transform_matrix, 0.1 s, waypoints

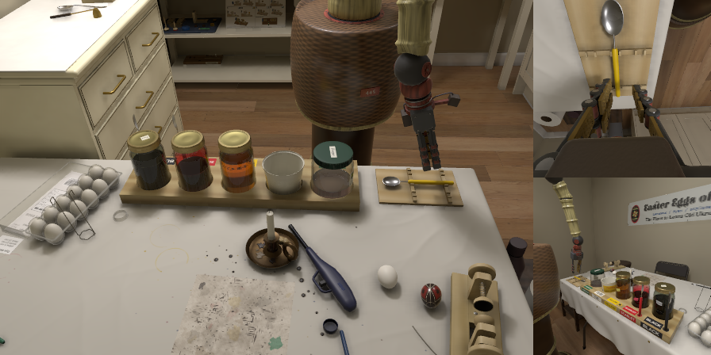R 469 66 99, 8 29 -95, -95 32 1, 35. Camera 1325 -535 837, -77 14 -63, 22 97 -6
matrix: -0.308 -0.948 0.084 0.469 -0.902 0.319 0.291 0.066 -0.303 0.014 -0.953 0.099; gripper: 0.035

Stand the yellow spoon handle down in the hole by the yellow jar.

matrix: -0.304 -0.948 0.093 0.470 -0.906 0.317 0.281 0.067 -0.296 0.002 -0.955 0.091
